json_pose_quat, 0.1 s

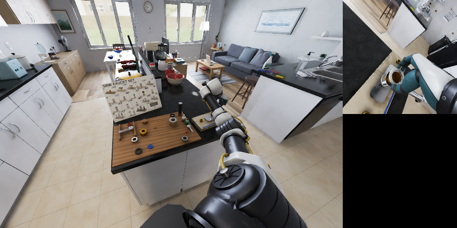R 348 -782 135, -1 0 -100, -18 -98 0, 50, tips 15 11 125, 24 76 126, 6 76 125, -10 42 59, -21 41 54. Base. Head -42 38. Camera 57 -65 624, 58 -52 -63, -67 -74 0
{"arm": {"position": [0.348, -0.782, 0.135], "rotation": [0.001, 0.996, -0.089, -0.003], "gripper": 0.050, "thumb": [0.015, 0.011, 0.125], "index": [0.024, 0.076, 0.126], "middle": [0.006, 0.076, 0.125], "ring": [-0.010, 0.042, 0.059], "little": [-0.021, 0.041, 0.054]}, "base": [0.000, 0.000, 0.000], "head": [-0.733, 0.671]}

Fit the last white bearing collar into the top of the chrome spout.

{"arm": {"position": [0.348, -0.782, 0.127], "gripper": 0.035, "thumb": [0.015, 0.018, 0.124], "index": [0.024, 0.073, 0.125], "middle": [0.006, 0.073, 0.124], "ring": [-0.011, 0.042, 0.059]}}
